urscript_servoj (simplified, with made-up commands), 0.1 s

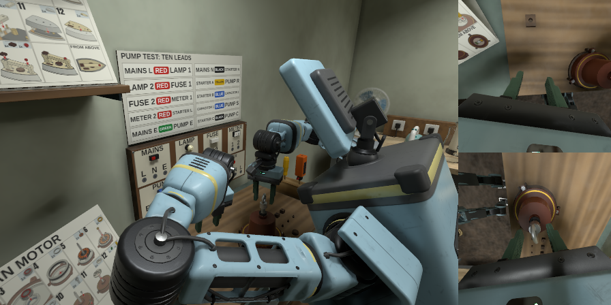R joints 134 14 -88 106 -73 92 -14, 400 1 207, 0 0 -100, 96 27 0, 47. L joints 150 62 -104 130 -81 83 52, 422 251 220, 25 -6 -97, -26 -97 0, 46. Torso joints 396. Base. Camera -31 665 651, 63 -70 -33, -74 -67 1
right: servoj([2.3336, 0.2500, -1.5382, 1.8469, -1.2771, 1.5986, -0.2386])
right: rq_move(147)
left: servoj([2.6188, 1.0895, -1.8113, 2.2721, -1.4093, 1.4506, 0.9038])
left: rq_move(149)
set_torso([0.396])
set_base([0.000, 0.000, 0.0000])

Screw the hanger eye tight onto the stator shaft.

right: servoj([2.3306, 0.2516, -1.5359, 1.8463, -1.2783, 1.6009, -0.2639])
